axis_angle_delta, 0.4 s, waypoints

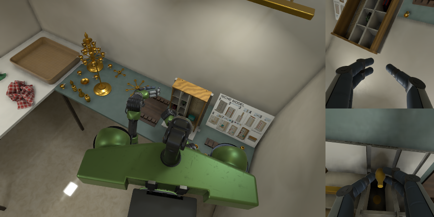R 619 -61 844, 30 -9 -95, 15 99 -5, 15, tips 0 -17 145, 12 15 146, -12 16 147. L 610 128 1263, 72 -64 -28, 56 76 -33, 27, tips 0 23 146, 12 -21 147, -12 -21 147. Base. Camera -217 35 2276, 56 2 -83, 14 -99 6

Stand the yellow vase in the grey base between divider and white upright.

right position: 0.0 0.0 -0.3; gripper: 0.1; thumb: 0.0 0.5 -0.2; index: 0.0 -0.3 -0.1; middle: 0.0 -0.5 -0.1
left position: 0.0 0.0 0.0; rotation: 0.98 -0.21 -0.05 0.1; gripper: 2.7; thumb: 0.0 0.0 0.0; index: 0.0 0.0 0.0; middle: 0.0 0.0 0.0
base: 0.0 0.0 0.0
